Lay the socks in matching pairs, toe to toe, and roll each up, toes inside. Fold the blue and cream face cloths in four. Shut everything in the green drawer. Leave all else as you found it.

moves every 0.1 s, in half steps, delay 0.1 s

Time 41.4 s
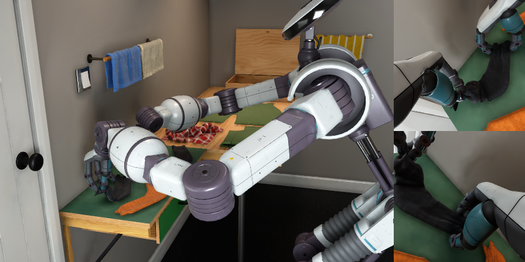C518 R421673641499600500401499488057t521519653i530596655m506596655e529621725 L412661592500600500573500432000t521451654i532435655m503440654e504615487

Rt500502500i500498500m500497500
Rt500505500i500495500m500495500
hold
Rm500495500
Rt500504500i500495500m500495500
Rt500504500i500495500m500495500
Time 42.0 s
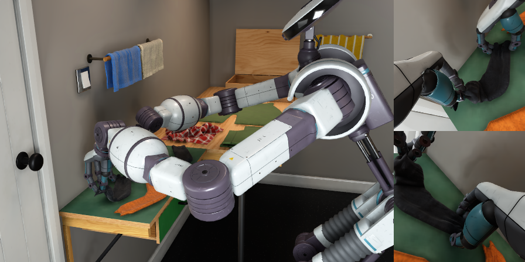C518 R421673641499600500401499488049t521522653i530593655m506589655e529620725 L412661592500600500573500432000t521451654i532435655m503440654e504615487

Rt500505500i500495500m500495500
Rt500505500i500494500m500495500
Rt500505500i500494500m500495500
Rt500505500i500494500m500495500
Rt500505500i500494500m500495500
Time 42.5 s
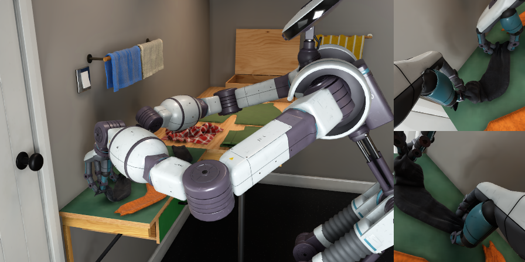C518 R420673641499600500401499488038t521526654i530588655m506582655e529620725 L412661592500600500573500432000t521451654i532435655m503440654e504615487

Rt500506500i500493500m500495500
Rt500506500i500493500m500495500
Rt500506500i500492499m500495500
R502508501t500506500i500491499m500495500
Rt500506500i500492499m500495500
